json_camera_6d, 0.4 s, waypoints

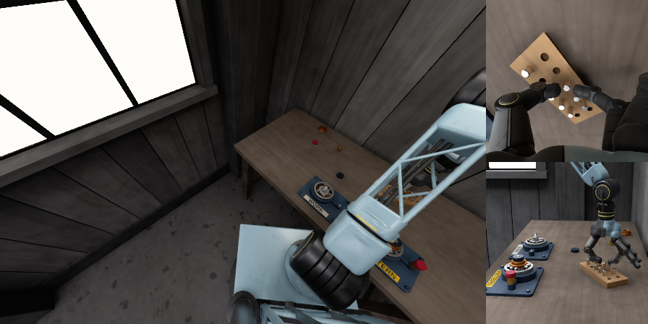R 833 141 865, 0 59 81, 87 -40 29, 19, tips 0 -23 158, 30 125 157, 0 20 160, -30 125 157. Base. Camera 1689, 0 -58 -81
{"arm": {"position": [0.833, 0.141, 0.865], "rotation": [-0.498, -0.698, 0.514, 0.867, -0.404, 0.292], "gripper": 0.019, "thumb": [0.000, -0.023, 0.158], "index": [0.030, 0.125, 0.157], "middle": [0.000, 0.020, 0.160], "ring": [-0.030, 0.125, 0.157]}, "base": [0.000, 0.000, 0.000]}

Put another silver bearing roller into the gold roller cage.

{"arm": {"position": [0.833, 0.145, 0.870], "rotation": [-0.498, -0.703, 0.508, 0.867, -0.406, 0.288], "gripper": 0.018, "thumb": [0.000, -0.022, 0.158], "index": [0.030, 0.124, 0.157], "middle": [0.000, 0.019, 0.160], "ring": [-0.030, 0.125, 0.157]}, "base": [0.000, 0.000, 0.000]}
